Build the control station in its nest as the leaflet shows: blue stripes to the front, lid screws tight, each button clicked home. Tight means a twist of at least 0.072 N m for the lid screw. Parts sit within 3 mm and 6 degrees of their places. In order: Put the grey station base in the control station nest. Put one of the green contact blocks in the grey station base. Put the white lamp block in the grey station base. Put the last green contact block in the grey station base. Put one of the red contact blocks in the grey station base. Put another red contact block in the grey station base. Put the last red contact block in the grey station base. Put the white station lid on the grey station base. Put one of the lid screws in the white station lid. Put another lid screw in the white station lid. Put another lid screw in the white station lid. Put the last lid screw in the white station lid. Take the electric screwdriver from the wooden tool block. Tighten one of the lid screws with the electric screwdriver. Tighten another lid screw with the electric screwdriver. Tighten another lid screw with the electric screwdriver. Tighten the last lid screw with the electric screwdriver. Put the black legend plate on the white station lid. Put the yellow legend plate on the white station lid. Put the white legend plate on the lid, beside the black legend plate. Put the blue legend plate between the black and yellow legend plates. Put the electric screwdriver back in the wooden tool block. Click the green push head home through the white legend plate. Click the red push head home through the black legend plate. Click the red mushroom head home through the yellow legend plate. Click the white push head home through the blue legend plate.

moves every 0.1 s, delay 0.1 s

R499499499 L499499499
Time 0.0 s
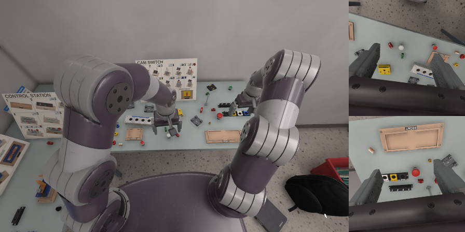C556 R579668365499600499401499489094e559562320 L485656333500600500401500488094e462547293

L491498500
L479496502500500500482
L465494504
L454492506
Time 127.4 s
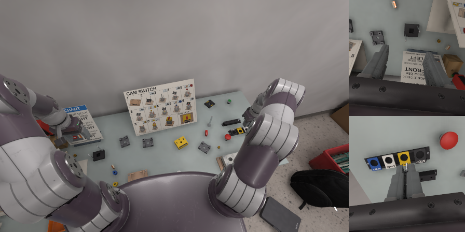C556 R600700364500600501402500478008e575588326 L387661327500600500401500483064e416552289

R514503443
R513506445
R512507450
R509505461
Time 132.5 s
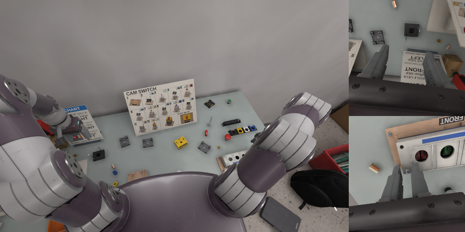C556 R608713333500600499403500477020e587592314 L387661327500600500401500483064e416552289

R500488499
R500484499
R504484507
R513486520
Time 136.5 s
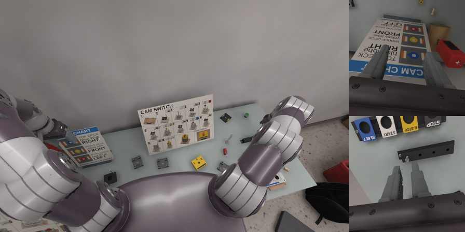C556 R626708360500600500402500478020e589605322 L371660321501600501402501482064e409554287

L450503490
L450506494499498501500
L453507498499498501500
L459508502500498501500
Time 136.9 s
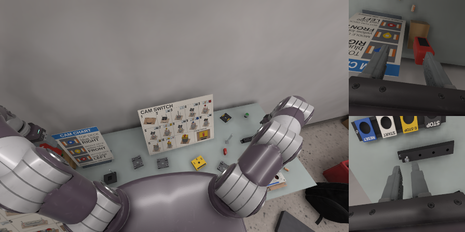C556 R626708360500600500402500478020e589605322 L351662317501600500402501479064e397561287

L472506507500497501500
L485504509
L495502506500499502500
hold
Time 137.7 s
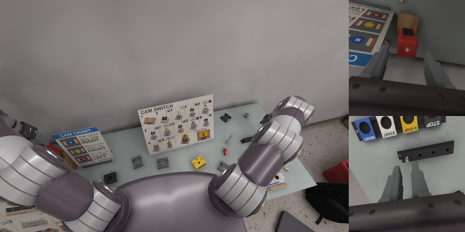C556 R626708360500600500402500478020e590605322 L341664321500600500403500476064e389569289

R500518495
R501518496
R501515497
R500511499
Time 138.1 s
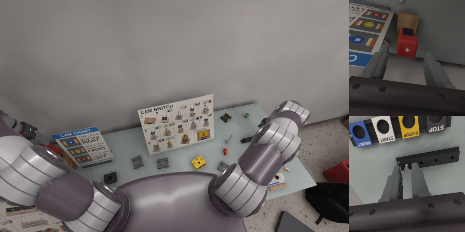C556 R626716358500600500403500477020e590610322 L341664321500600500403500476064e389569289

hold
R499501499
R500499499500499500500
R500499499500499500480
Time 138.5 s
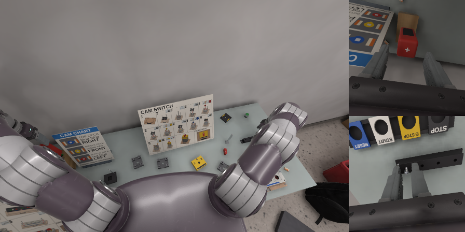C556 R626718358500600500403500477020e591613322 L341664321500600500403500476064e389569289

hold
hold
hold
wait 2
L499510500500498500500
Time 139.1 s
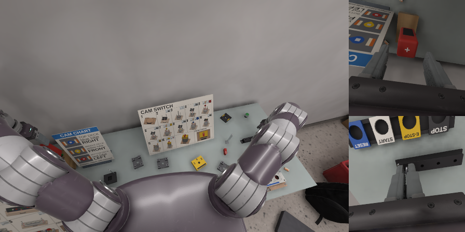C556 R626718358500600500403500477008e591613322 L341664321500600500403500476064e389569289

L498521501
L499528501501499499500
L499530500
L500530499
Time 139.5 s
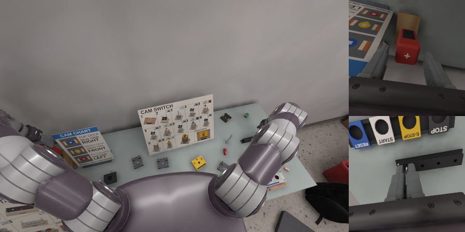C556 R626718358500600500403500477008e591613322 L340674321501600500403501474064e387574291

L500529499500500501500
L500524499
L500519499
L500510499
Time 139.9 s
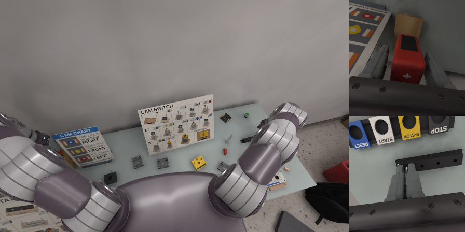C556 R626718358500600500403500477008e591613322 L340685321500600500403500474064e384581293

hold
hold
L500498499500500500460
L500499499500500500460
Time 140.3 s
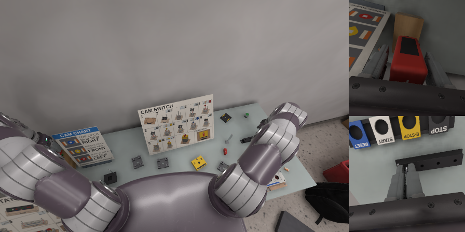C556 R626718358500600500403500477008e591613322 L340687321500600500403500474064e383583293

L500499499500500500460
L500500499501500500490
L500500499501500500490
L500500499500500500490
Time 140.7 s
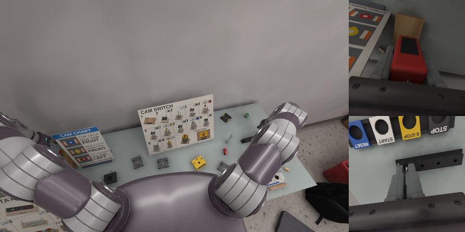C556 R626718358500600500403500477008e591613322 L340687321500600500403500474046e383583293

hold
hold
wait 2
R500495499 L500496499
R500491499 L500491499
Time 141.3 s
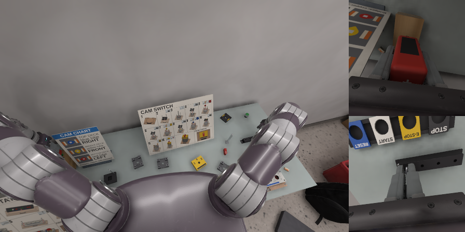C556 R626718358500600500403500477008e591613322 L340687321500600500403500474046e383583293

R500486499 L499484499
R501482499 L500479499
R500480498 L500472499
R498479498 L501468499
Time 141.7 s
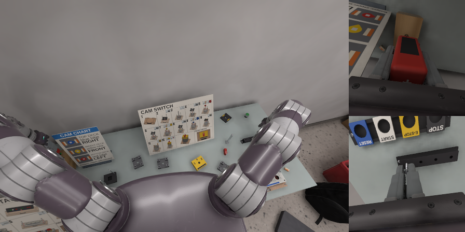C556 R626713358500600500403500477008e591608322 L340682321500600500403500474046e385579292

R485481496 L501464499
R472483495 L502464496
R461486494 L510473483
R456490492 L522485469
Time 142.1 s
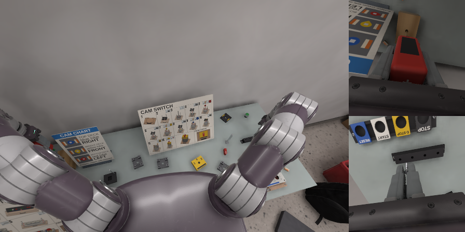C556 R620705357501600500403501477008e587597321 L340668321500600500403500474046e388571290

R458496492500500501500 L536492467
R463500493 L546494472
R473502495 L554496484
R482502497 L557499494
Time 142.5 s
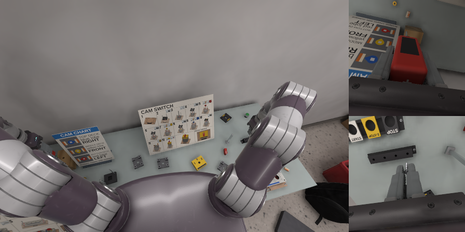C556 R603703355501600500403501477008e579588323 L354664309499600501403500474046e399559283

R491502498 L558501502
L557502506
R500499499 L556502509
L556502511
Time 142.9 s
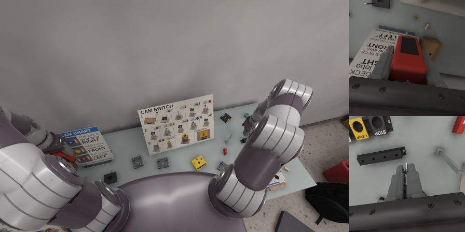C556 R598704354500600500403500477008e576587323 L378664309499600500403499474046e411552282

L555502513501501499500
L555503514
L555503515
L555502516
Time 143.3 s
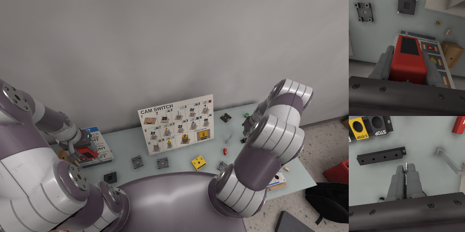C556 R598704354500600500403500477008e576587323 L401666315499600500403499475046e423549284

L555502516
L555502516
L554502517
L554502517
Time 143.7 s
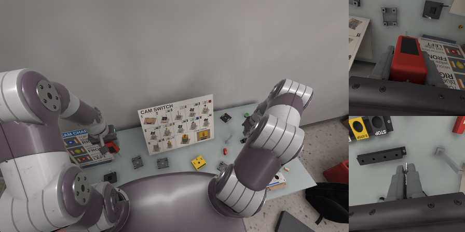C556 R598704354500600500403500477008e576587323 L424667322498600500403499475046e434549288

L551502517500501498500
L547501516
L536500511
L524500507
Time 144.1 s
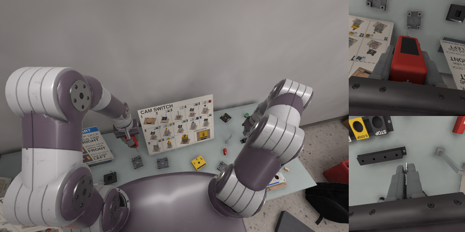C556 R598704354500600500403500477008e576587323 L446669329499600500403499476046e444551293

L511499503
L503499500
hold
hold
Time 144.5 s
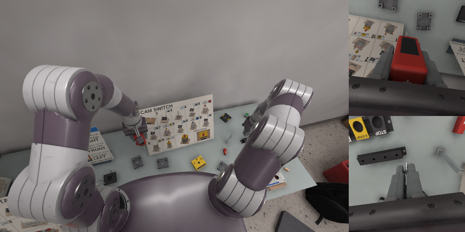C556 R598704354500600500403500477008e575587323 L452669331500600500403500476046e447552294

hold
B496497500
B488490500
B478483500
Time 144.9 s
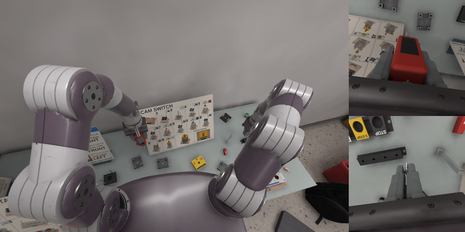C556 R598704353500600500403500477008e576587322 L453669331500600500403500476046e448552294

B470477500
B463471500
B457466500
B452462500
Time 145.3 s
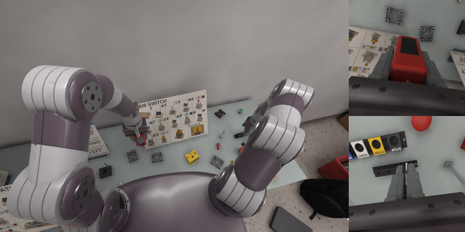C556 R598703353500600500403500477008e577587322 L453669330500600500403500476046e448552293

B449460500
B447458500
B447458500
B448460500
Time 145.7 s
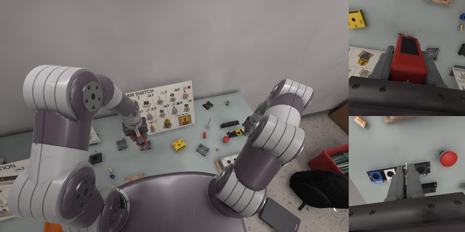C556 R598704353500600500403500477008e576587322 L453669331500600500403500476046e447552294

B451462500
B456466500
B463471500
B470476500
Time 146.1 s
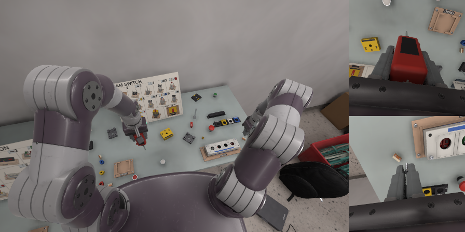C556 R597704354500600500403500477008e575587324 L452669332500600500403500476046e446552296

B478482500
B487490500
hold
hold
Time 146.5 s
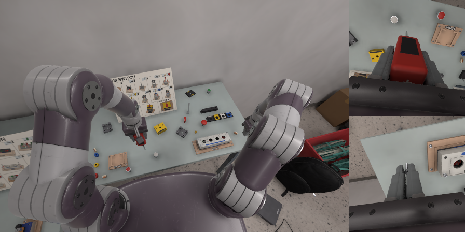C556 R597704354500600500403500477008e574587324 L451669332500600500403500476046e445552296

hold
hold
hold
hold
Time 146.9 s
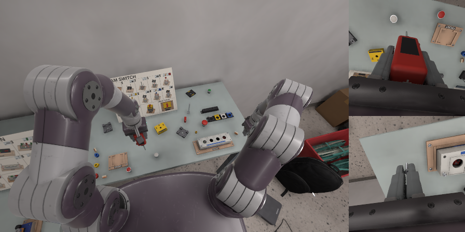C556 R598704353500600500403500477008e576587322 L453669331500600500403500475046e448552294

hold
hold
hold
hold
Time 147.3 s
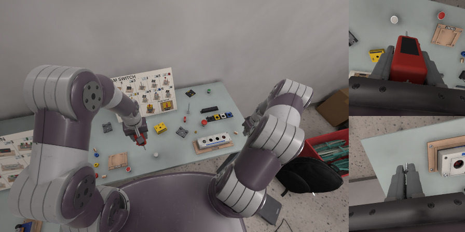C556 R598704354500600500403500477008e575587323 L452669331500600500403500476046e447552295

R486495497
R472492495
R459493493
R454496493
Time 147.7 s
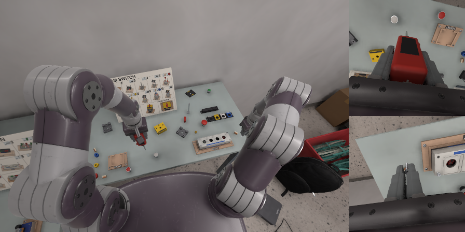C556 R592702353500600500403501477008e572584323 L452669331500600500403500475046e447552294

R462499494
R474502496
R487502497
hold
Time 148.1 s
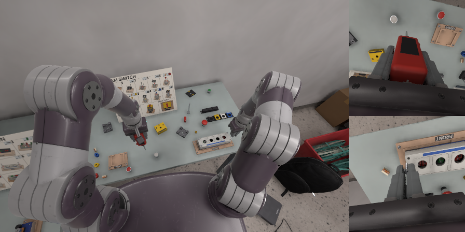C556 R577702351501600500403501477008e564581324 L453669331500600500403500476046e448552295

hold
hold
hold
R500500498
